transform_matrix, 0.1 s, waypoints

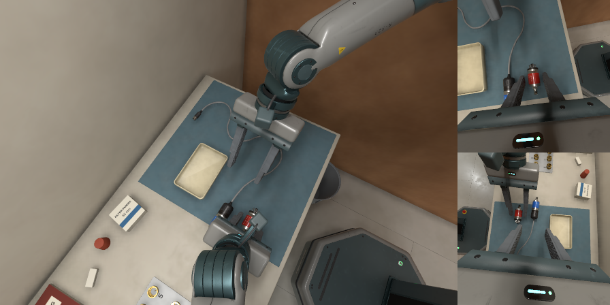R 677 -26 149, 3 45 -89, 100 -7 0, 62. L 613 61 29, -1 -46 -89, -100 3 0, 48. Camera 616 140 650, 21 -34 -92, -87 -50 -2
right matrix: 0.063 0.998 0.027 0.677 0.889 -0.068 0.454 -0.026 0.454 -0.004 -0.891 0.149; gripper: 0.062
left matrix: -0.025 -1.000 -0.011 0.613 -0.888 0.027 -0.458 0.061 0.458 -0.001 -0.889 0.029; gripper: 0.048

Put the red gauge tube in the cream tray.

right matrix: 0.065 0.997 0.031 0.677 0.890 -0.072 0.451 -0.026 0.452 -0.002 -0.892 0.149
left matrix: -0.032 -0.999 -0.013 0.613 -0.888 0.034 -0.458 0.059 0.458 -0.003 -0.889 0.019
